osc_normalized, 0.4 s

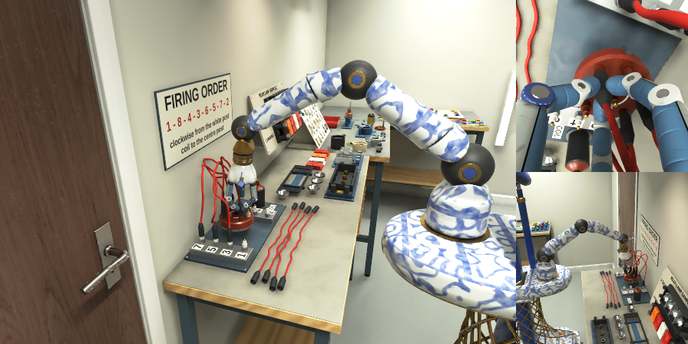R 651 31 133, 9 0 -100, 98 -18 8, 10, tips 0 -10 144, 10 7 145, -14 8 144. Base. Camera 271 895 623, 32 -87 -37, -94 -34 -3

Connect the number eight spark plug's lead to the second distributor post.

[-0.009, -0.001, -0.095, 0.000, 0.000, 0.000, 0.66, 0.000, 0.000, 0.000, 0.000, 0.000, 0.000, 0.000, 0.000, 0.000, 0.000, 0.000, 0.000]
